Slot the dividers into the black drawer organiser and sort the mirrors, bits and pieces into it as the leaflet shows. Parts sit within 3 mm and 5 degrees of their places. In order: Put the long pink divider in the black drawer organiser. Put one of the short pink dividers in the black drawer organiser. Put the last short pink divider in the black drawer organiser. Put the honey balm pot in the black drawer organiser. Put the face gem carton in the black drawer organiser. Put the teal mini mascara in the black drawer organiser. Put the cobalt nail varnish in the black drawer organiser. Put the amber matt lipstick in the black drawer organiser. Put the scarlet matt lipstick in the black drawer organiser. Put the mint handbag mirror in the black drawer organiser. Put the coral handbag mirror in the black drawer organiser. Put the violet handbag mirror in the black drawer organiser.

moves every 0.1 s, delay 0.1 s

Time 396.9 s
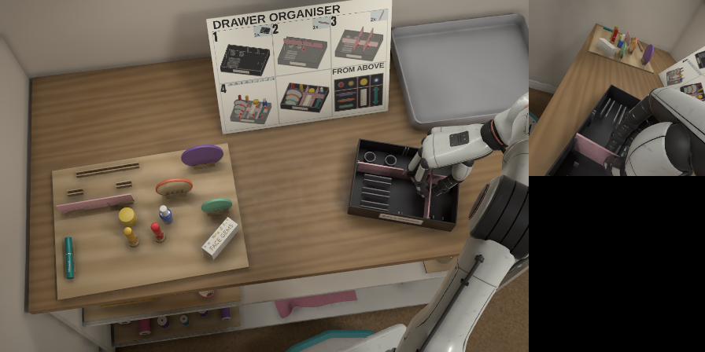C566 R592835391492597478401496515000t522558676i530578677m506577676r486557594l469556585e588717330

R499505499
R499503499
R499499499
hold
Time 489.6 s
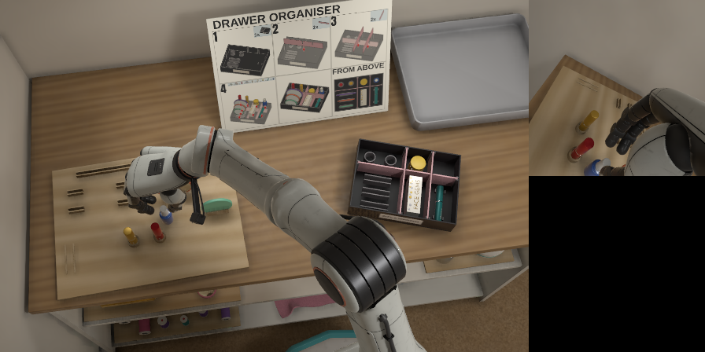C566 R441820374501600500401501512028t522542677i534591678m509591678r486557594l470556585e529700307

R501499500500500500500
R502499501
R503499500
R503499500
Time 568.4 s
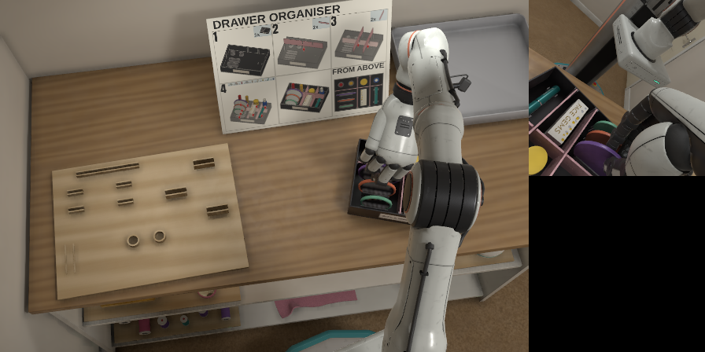C566 R564823400481598502487500401005t521554676i530581677m506580676r486557594l470556585e564717338

Rt500498500i500502500m501502500
Rt500497500m500502500
Rt499498501i501502500m499502500
Rm499503501
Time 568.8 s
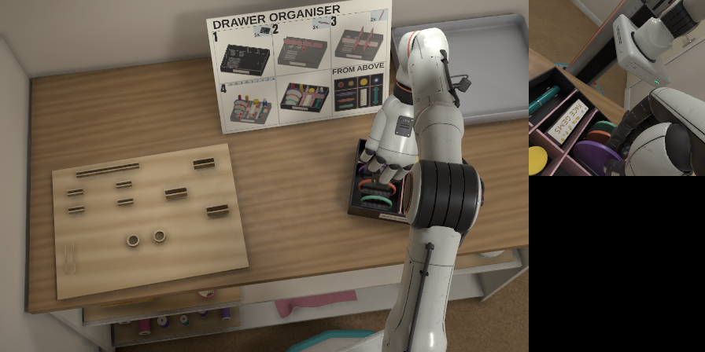C566 R564823400481598502487500401010t520552676i530583677m506583676r486557594l470556585e564717338

Rm500501501
Ri499499500m500500501
Rt500499500
Rm500500501
hold
R500497499
R500486499500498500500
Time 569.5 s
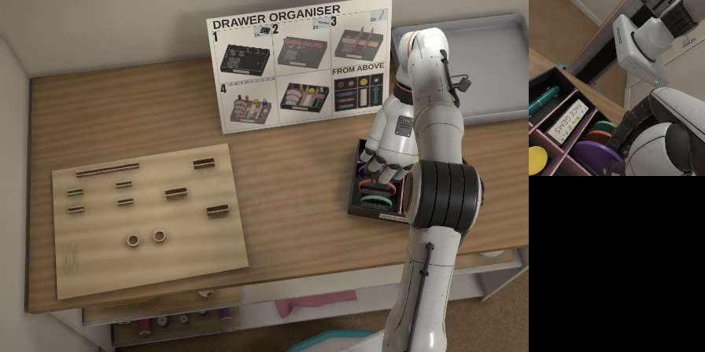C566 R564823400481598502487500401012t520550677i530583677m506584678r486557594l470556585e564717338

R500477499500497500500
R500482499
R500494499
hold
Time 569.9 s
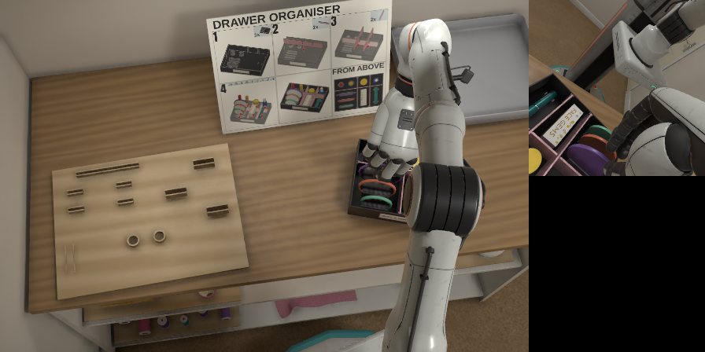C566 R564817400481598502489500401012t520550677i529583677m506584678r486557594l470556585e563715336

hold
R502494497500488501500t502495500i504504501m503503500
R504488496500476502500t502490500i504510501m503509500
R505488497500472502500t501485500i503515501m502514500
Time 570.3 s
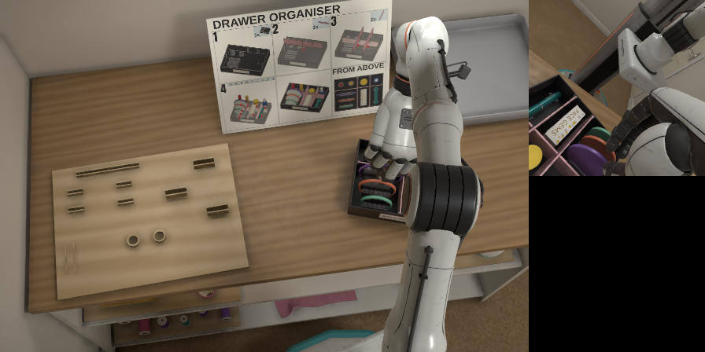C566 R565814399479598499507500400021t521546677i533587678m508588678r486557594l470556585e562715336

R505491497499471502500t500483500i501517500m501516500
R505493497499470502500t500482500i500517500m500517500
R504494496499470502500t500482500i500517500m500517500
R504494496498471501500t500482500i500517500m500517500
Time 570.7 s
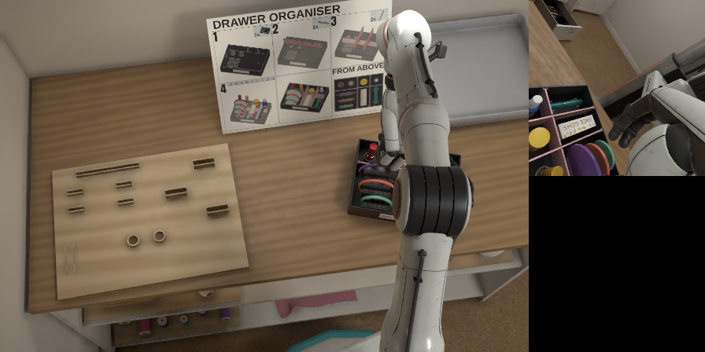C566 R567812398477597490545501411059t521527677i533607678m509607678r486557594l470556585e559714335

R504494496497470501500t500487500i500513500m500513500
R505495496497470501500i500507500m500507500
R505495496497470502500
R505495496497471501500
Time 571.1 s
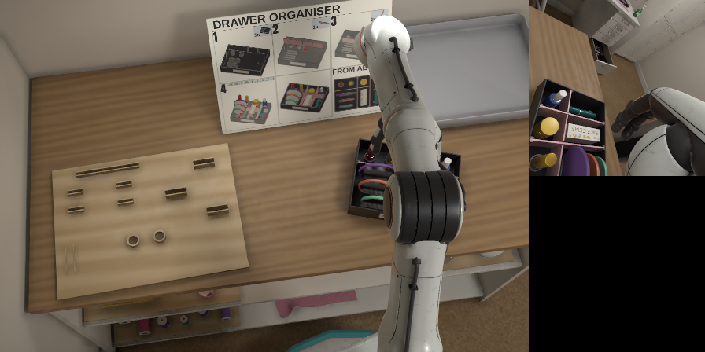C566 R569810396482595476580500439089t521511677i533622678m509622678r486557594l470556585e554710331

R504495496497471501500
R503496495496471500500
R504496495496471500500
R504496495497471500500
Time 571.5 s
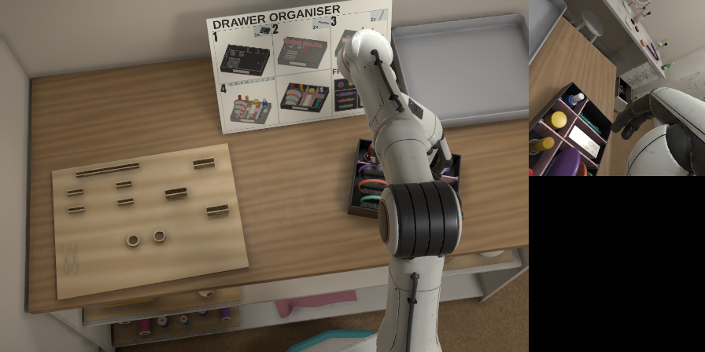C566 R572808393495593463599500486090t521511677i533622678m509622678r486557594l470556585e551704323

R504495494497471499500
R504496493496471499500
R503496493496471499500
R503496493497472498500
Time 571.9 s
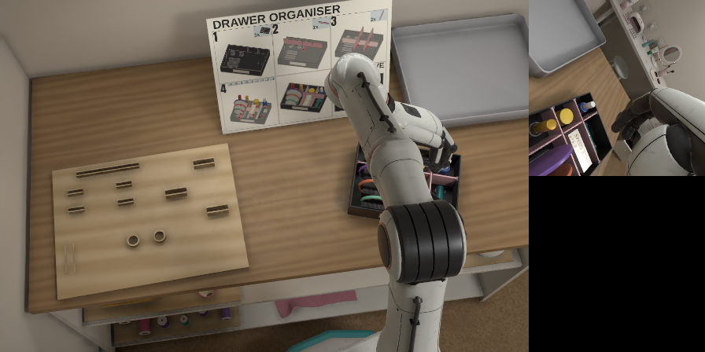C566 R574807391510591459597500525090t521511677i533622678m509622678r486557594l470556585e550700315

R503496493497471497500
R504497493497471497500
R504497492497471497500
R504497491498471497500
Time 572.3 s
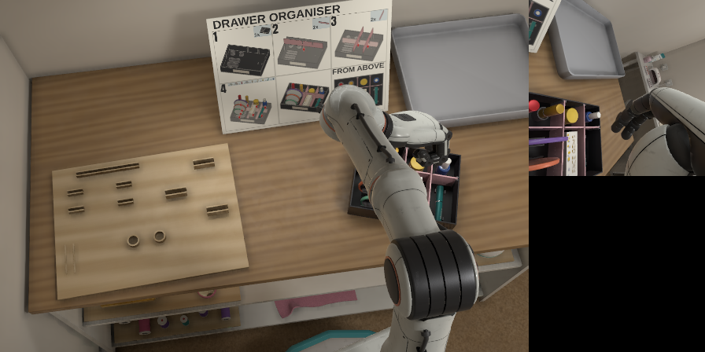C566 R577805389532587463576500565090t521511677i533622678m509622678r486557594l470556585e551694302

R504497491498471497500
R504497490498472497500
R505497490499473496500
R505497491500476497500
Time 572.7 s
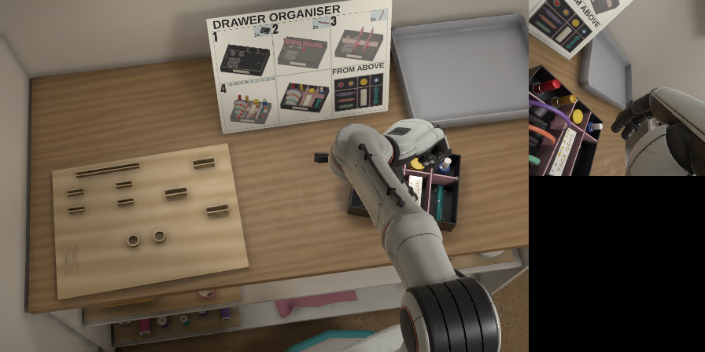C566 R580804386552583480536500593090t521511677i533622678m509622678r486557594l470556585e554690282

R504498492499478497500
R504498493499482497500
R504499494500486498500
R502499497501492500500
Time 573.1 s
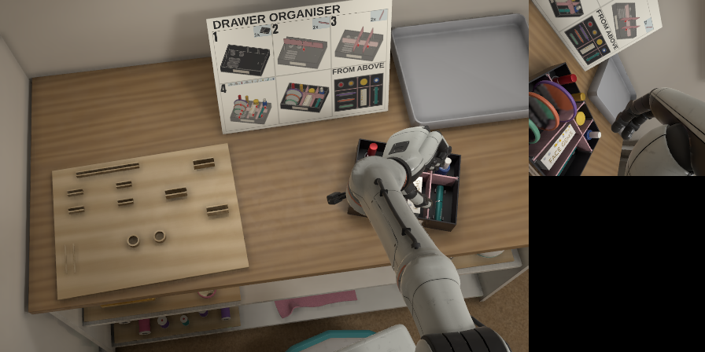C566 R582804384559581494510500599090t521511677i533622678m509622678r486557594l470556585e556690271

hold
hold
R501500500500501500500
hold
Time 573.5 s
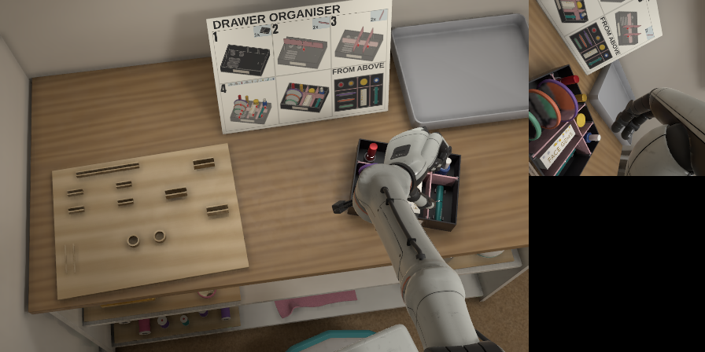C566 R582804383559581497506500600090t521511677i533622678m509622678r486557594l470556585e556690267

hold
hold
hold
hold
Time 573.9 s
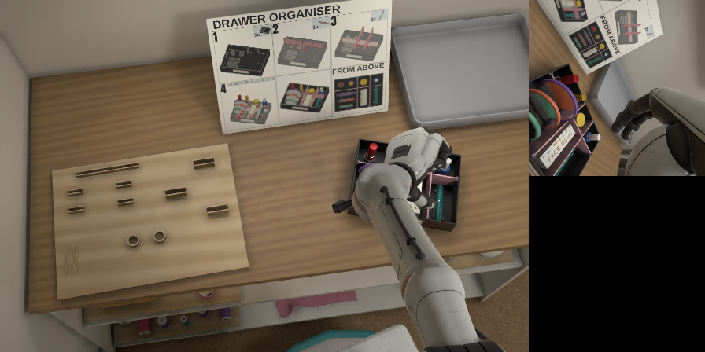C566 R582804383559581497506500600090t521511677i533622678m509622678r486557594l470556585e556690268

hold
hold
hold
hold
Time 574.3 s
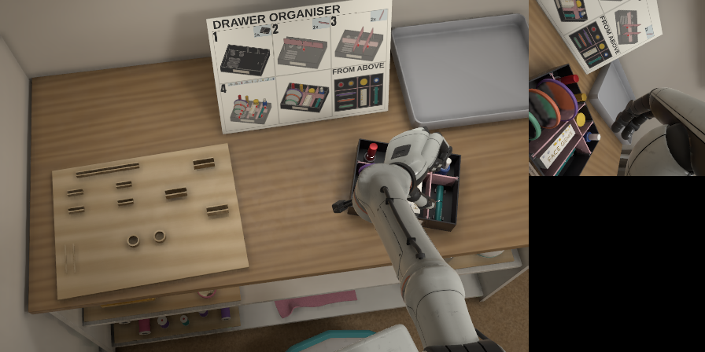C566 R582804383559581497506500600090t521511677i533622678m509622678r486557594l470556585e556690268

done
